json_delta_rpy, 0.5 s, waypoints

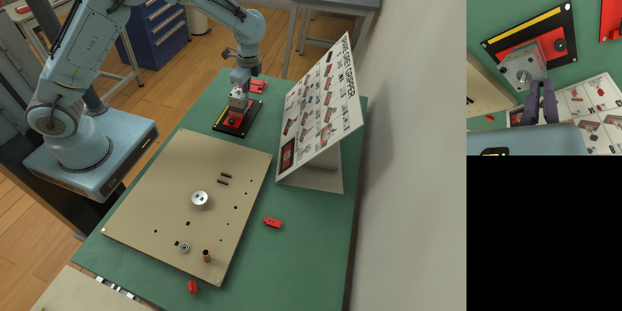R 470 374 93, 0 0 -100, 13 99 0, 7. Base. Camera 712 -303 602, -26 58 -77, 92 38 -2

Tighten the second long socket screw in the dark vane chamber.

{"arm": {"position": {"x": 3.2, "y": -2.7, "z": 3.0}, "rotation": {"roll": -0.1, "pitch": 0.1, "yaw": -58.8}, "grip": 0.00}, "base": {"forward": 0.0, "left": -0.2, "turn_left": 0.0}}
